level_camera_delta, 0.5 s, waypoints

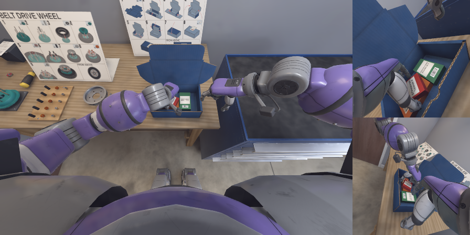R 142 393 236, -7 100 4, -88 -8 47, 49, tips 15 3 124, 15 91 125, 6 43 74, -10 40 66. L -25 491 313, -10 99 10, -41 5 -91, 47, tips 15 -4 124, 14 -90 125, 6 -44 74, -10 -40 66. Base. Head 0 66. Camera 537, 0 91 41, 100 0 0

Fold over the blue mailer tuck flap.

R500461533514506524499t500501500i500498500m500500500r500500500 L490435483487523487499t501500500i501501500m500500500r500500500 B500500500
